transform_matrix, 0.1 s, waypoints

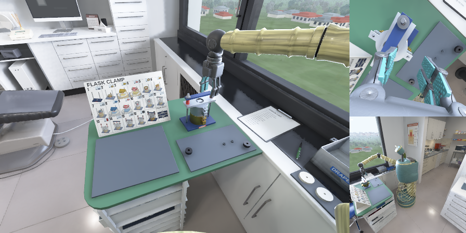R 805 -242 245, 1 0 -100, -82 -57 0, 55. Base. Head -5 40. Camera 135 -9 657, 76 -7 -64, -9 -100 0
matrix: 0.571 -0.821 0.007 0.805 -0.821 -0.571 -0.003 -0.242 0.007 -0.004 -1.000 0.245; gripper: 0.055
base: 0.000 0.000 0.000
head: -0.091 0.700

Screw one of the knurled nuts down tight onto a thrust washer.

matrix: 0.789 -0.614 -0.001 0.751 -0.614 -0.789 -0.002 -0.207 0.001 0.002 -1.000 0.210
base: 0.000 0.000 0.001
head: -0.109 0.698
